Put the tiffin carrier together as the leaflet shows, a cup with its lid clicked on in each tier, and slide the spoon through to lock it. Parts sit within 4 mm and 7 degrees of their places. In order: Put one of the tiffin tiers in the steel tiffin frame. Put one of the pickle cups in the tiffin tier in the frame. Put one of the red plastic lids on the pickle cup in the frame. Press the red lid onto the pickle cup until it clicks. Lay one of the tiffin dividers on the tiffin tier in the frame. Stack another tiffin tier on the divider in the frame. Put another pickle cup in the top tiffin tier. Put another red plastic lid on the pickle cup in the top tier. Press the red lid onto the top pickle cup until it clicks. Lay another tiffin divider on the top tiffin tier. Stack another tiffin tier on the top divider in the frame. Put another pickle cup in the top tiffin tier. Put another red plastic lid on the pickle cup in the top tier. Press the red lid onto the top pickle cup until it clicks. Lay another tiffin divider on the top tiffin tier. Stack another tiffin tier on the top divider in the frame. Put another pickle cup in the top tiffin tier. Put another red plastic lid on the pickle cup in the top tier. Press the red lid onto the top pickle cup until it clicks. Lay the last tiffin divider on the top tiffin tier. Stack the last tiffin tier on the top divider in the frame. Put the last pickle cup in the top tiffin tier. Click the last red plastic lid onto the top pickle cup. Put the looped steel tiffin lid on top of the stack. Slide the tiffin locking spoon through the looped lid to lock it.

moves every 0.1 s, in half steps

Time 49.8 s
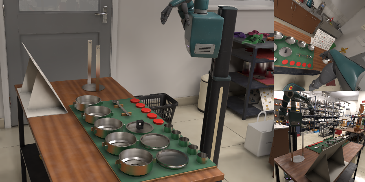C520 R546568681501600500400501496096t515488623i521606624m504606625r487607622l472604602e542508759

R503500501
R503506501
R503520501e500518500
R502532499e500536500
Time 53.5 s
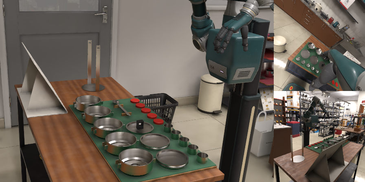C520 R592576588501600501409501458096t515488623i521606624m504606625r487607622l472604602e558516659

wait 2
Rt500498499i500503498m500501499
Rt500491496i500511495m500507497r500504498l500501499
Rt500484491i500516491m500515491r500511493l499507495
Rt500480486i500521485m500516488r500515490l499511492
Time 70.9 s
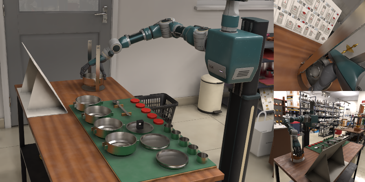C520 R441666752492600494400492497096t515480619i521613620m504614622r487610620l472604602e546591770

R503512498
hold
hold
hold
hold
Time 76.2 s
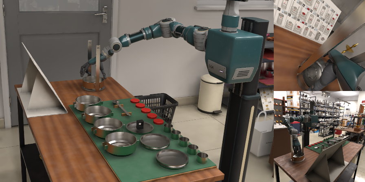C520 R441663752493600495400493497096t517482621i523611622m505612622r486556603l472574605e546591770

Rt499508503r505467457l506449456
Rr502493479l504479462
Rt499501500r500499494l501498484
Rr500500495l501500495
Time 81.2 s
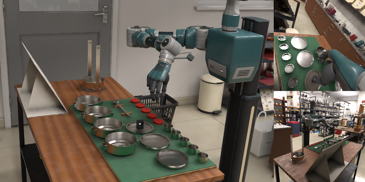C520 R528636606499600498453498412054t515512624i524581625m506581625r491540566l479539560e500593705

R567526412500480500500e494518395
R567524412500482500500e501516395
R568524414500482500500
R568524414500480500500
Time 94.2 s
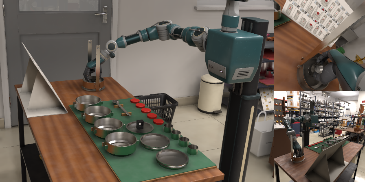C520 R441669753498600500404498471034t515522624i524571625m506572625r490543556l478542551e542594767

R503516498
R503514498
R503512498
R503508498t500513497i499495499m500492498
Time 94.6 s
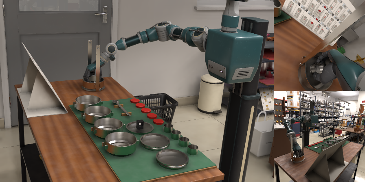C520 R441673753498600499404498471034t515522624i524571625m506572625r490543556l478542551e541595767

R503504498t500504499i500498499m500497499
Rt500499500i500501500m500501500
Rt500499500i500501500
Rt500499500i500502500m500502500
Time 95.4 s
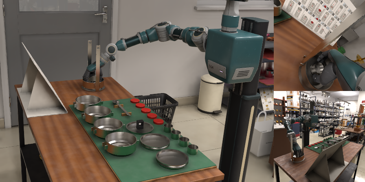C520 R441673753498600500404498471047t515516624i524578625m506579625r490542558l478541553e541596767

Rr500499504
Rr500497504l501498505
Rr500498504l501498503
Rl501499503
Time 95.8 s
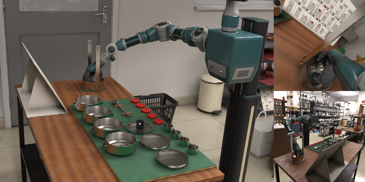C520 R441673753498600500404498471048t515515624i524578625m506579625r490539564l479539558e541596767

hold
Rr500501501
R503494498r500501501l500500501
R502474499r500501501
R502448499
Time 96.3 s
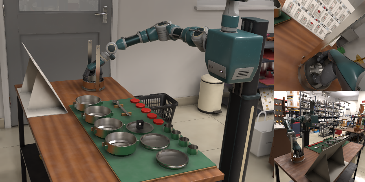C520 R441670754498600500404498471048t515515624i524578625m506579625r490540566l478539560e542595767

R502418499
R503398498
R502386496
R502384499
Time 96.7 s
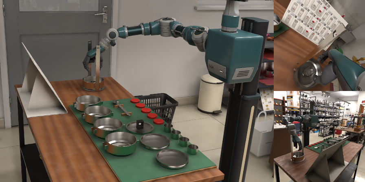C520 R441649753498600500404498471048t515515624i524578625m506579625r490540566l478539560e545590769

R502384499
R502384499
R502384499
R501384497500502500500
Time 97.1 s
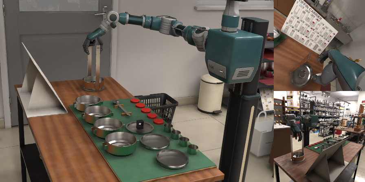C520 R441624753498600499404498470048t515515624i524578625m506579625r490540566l478539560e546588770

R505390493
R513400483502502499500t500497500i500503500m500502500
R530428460502506499500t500494500i500506500m500505500
R544454437500508500500
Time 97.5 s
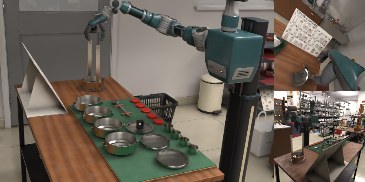C520 R445607748499600500404499473056t515511624i524582625m506582625r490540566l478539560e543588768

R556478418500510500500
R562492408500512500500
R562500401500512500500
R559502398498512501500m500501500
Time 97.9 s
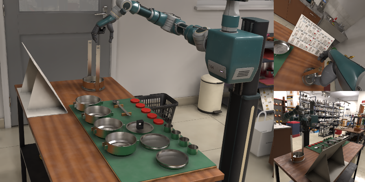C520 R457605729498600501402498482059t515509624i524584625m506584625r490540566l478539560e549585771

R556508398497512499500
R554516399497514499500
R550528399499512498500
R548536400499512498500
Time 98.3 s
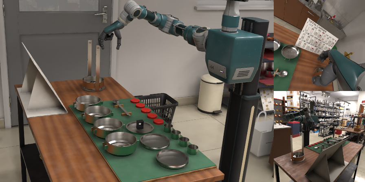C520 R468610707499600500400499491060t515509624i524584625m506585625r490540566l478539560e546587770

R546540401500512500500
R547542403500512500500e449528472
R548546404499512498500e444528463
R548546404497512499500e440534456
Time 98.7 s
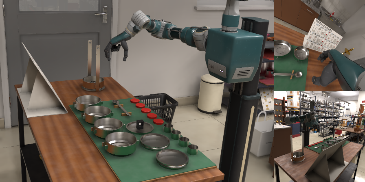C520 R478619687499600500400499501060t515509624i524584625m506585625r490540566l478539560e535593763

R552548407500510500500e435540445
R553548409500510500500
R559548410499512498500
R563548414499512498500
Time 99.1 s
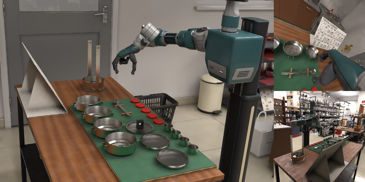C520 R489630668499600500400500509060t515509624i524584625m506585625r490540566l478539560e520603748

R568546418500510500500e444524417
R576546423500510500500e447500417
R580544427499510498500e448474415
R585544432499510498500e447452406
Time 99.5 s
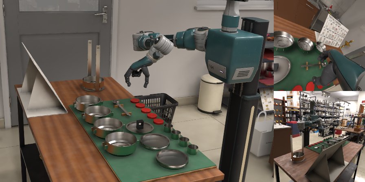C520 R505640653500600500401500516060t515509624i524584625m506585625r490540566l478539560e508604729

R588542437499510498500e451438389
R591542442499510498500e458442381
R587548451499510498500e475464373
R578556459499508498500e486488385
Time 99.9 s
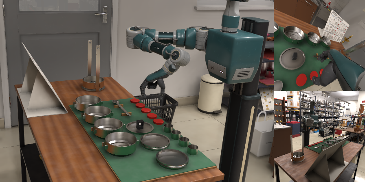C520 R523650641499600500403499523060t515509624i524584625m506585625r490540566l478539560e500593703

R559564470499506498500e497500407
R539564480e502496429
R523560489502502499500e501496451
R513554495e501510474
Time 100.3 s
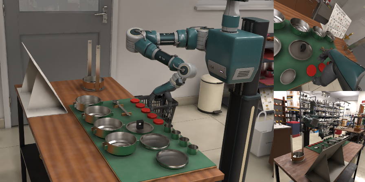C520 R531663638500600500403500526060t515509624i524584625m506585625r490540566l478539560e499593686

R505536497e500516493
R503518498e500510500
Re499504503
hold
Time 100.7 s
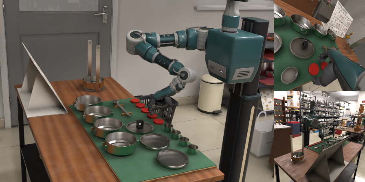C520 R531667637500600500403500526060t515509624i524584625m506585625r490540566l478539560e500596685

R502500499
hold
hold
hold
R503500501
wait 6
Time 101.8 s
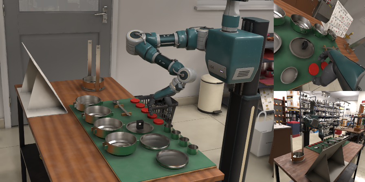C520 R531667638500600500403500526060t515509624i524584625m506585625r490540566l478539560e500596685

R502514499
R499526498
R497532499
R500528500
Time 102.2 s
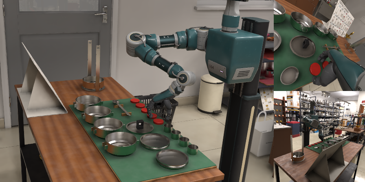C520 R530672638500600500403500526060t515509624i524584625m506585625r490540566l478539560e500598685

R502526499e501510497
R502522499
R502512499
hold
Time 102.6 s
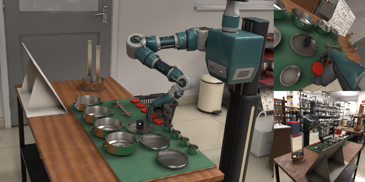C520 R530676638500600500403500526060t515509624i524584625m506584625r490540566l478539560e500600684

Rt500504500i500497500m500497500
Rt500509500i500491500m500492500
Rt500503500i500496500m500495500
Rt501509500i500498500r500500499l500500499
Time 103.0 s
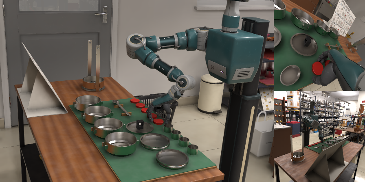C520 R530676638500600500403500526053t515511624i524578625m506581625r490540566l478539560e500600684

Rt501516499i500496500m500494499r500500497l501500497
Rt501520498i499493500m500492499
Rt501519497i499493499m500492499r500500497l501501497
Rt501517497i499491499m500492499r500500497
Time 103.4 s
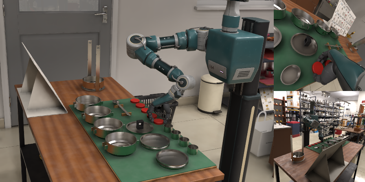C520 R530676638500600500403500526042t515518624i523576625m506577625r490540562l479540556e500600685

Rl500500498
Rm500492498r500500497l500500498
Rt501517497l500500498
R503502501r500501497l500501498
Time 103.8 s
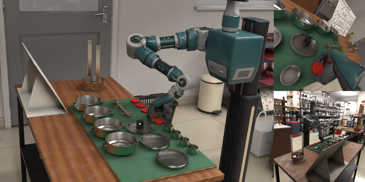C520 R530676638500600500403500526042t515518624i523575625m506576625r490540559l479540554e500600685

R503484501
R500458500l500501498
R495424503r500501499e493450520
R484406509
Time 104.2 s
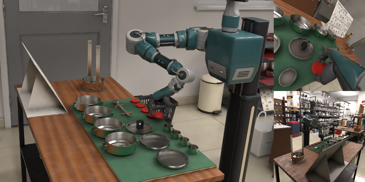C520 R529665638500600500403500526042t515518624i523575625m506576625r490541557l478541552e500595686

R464408521500496500500e499394558
R441422534500494500500r499501499l500501499e506394594
R426438543500492500500e518426622
R418450550500490500500e529458636
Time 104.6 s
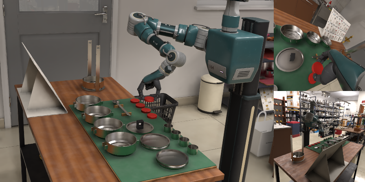C520 R515649646501600499402501521042t515518624i523575625m506576625r490542556l478542551e501577705

R418452557501490502500
R424452561501490502500
R430450566501490502500
R435448571501490502500
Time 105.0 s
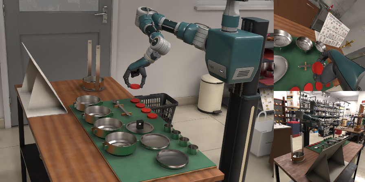C520 R499639659500600499401500514042t515518624i523575625m506576625r490542556l478542551e511573733

R439448575501490502500
R440448577501488502500
R442448578501488502500
R447450580500490500500
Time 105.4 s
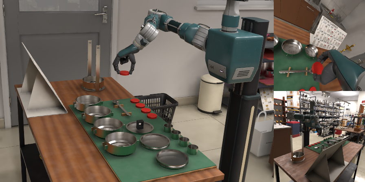C520 R486628676500600499400500505042t515518624i523575625m506576625r490542556l478542551e526577755

R448448581500490500500
R448448581501490502500
R451448582501488502500
R452448584501488502500
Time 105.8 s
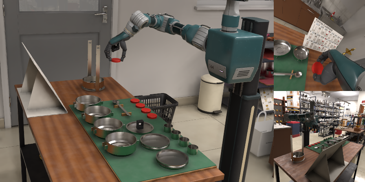C520 R474617694500600499400500497042t515518624i523575625m506576625r490542556l478542551e539584765

R453450586501490502500
R453454586502490499500
R452460588502488499500
R451464591501488502500
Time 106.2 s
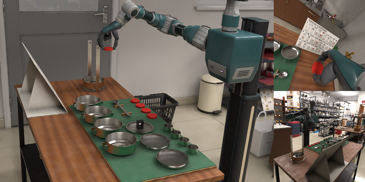C520 R463608712500600499401500489042t515518624i523575625m506576625r490542556l478542551e544587769

R451474594501488502500
R452484596500488500500
R452492596500488500500
R452496596501488502500
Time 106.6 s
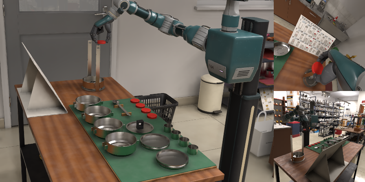C520 R452605733500600498402500480042t515518624i523575625m506576625r490542556l478542551e546588770

R452500596501486502500
R454508592501488502500
R462526573501490502500
R475548552503492501500
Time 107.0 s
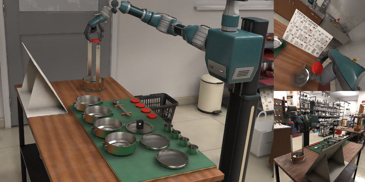C520 R442609750500600498404499472042t515518624i523575625m506576625r490542556l478542551e543586768

R488568528
R497582511
R504588502
R504588500498500501500
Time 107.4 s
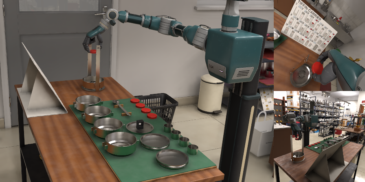C520 R441627753500600499404500471042t515518624i523575625m506576625r490542556l478542551e545588769

R503588498
R503590498
R505590497
R505588497
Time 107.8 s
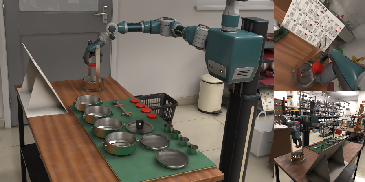C520 R441646753500600498404500471042t515518624i523575625m506576625r490542556l478542551e545590769

R503588498
R504586500
R504572500501498502500
R503554498
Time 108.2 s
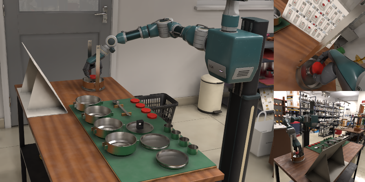C520 R441663753500600498404499470042t515518624i523575625m506576625r490542556l478542551e543590768

R503532498500500500500
R503516498
R503504498
hold
